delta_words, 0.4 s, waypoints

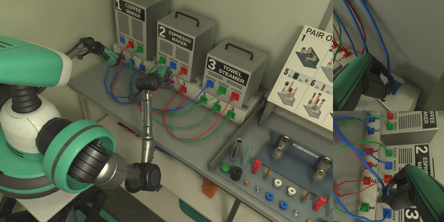R 43 810 970, 65 70 30, -27 -15 95, 3, tips 16 35 124, 16 59 126, 7 45 63, -10 43 56, -22 42 51. L -230 943 1337, 40 44 80, -58 -56 59, 2, tips 17 -36 124, 16 -60 125, 7 -45 63, -10 -43 56, -22 -42 51. Base. Camera 983, 3 71 71, 100 -4 0

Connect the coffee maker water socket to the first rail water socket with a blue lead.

R right 1 down 1 away 1 tipaway 0 close 2t502512496i502488496m500500500r500500500l500500500 L right 4 down 1 away 4 tipaway 0 close 2t501472488i506530486m500500500r500501500l501501501 B500500500
